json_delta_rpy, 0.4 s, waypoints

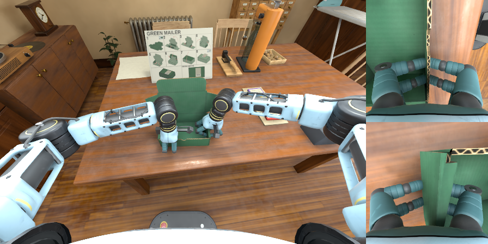R 481 -108 18, 1 17 -98, 1 98 17, 4, tips 19 -12 106, 19 8 105, -19 8 105, -19 -12 106. L 417 52 32, 0 -1 -100, -100 2 0, 0, tips 19 6 107, 19 -6 106, -19 -6 108, -19 6 108. Base. Head 0 52. Camera 129 0 558, 62 0 -79, 0 -100 0

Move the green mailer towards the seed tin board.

{"right": {"position": {"x": 0.0, "y": 0.1, "z": 1.9}, "rotation": {"roll": 0.5, "pitch": 0.6, "yaw": -0.7}, "grip": 0.00, "thumb": {"thumb_x": 0.0, "thumb_y": 9.1, "thumb_z": -7.9}, "index": {"index_x": 0.0, "index_y": -13.0, "index_z": -12.2}, "middle": {"middle_x": 0.0, "middle_y": -12.3, "middle_z": -9.8}, "ring": {"ring_x": 0.0, "ring_y": 15.3, "ring_z": -13.8}}, "left": {"position": {"x": -0.1, "y": 1.4, "z": -1.6}, "rotation": {"roll": 0.7, "pitch": 0.2, "yaw": 0.0}, "thumb": {"thumb_x": 0.0, "thumb_y": -9.9, "thumb_z": -5.9}, "index": {"index_x": 0.0, "index_y": 15.5, "index_z": -12.5}, "middle": {"middle_x": 0.0, "middle_y": 17.0, "middle_z": -19.5}, "ring": {"ring_x": 0.0, "ring_y": -18.0, "ring_z": -21.0}}, "base": {"forward": 28.1, "left": -40.1, "turn_left": 1.6}}
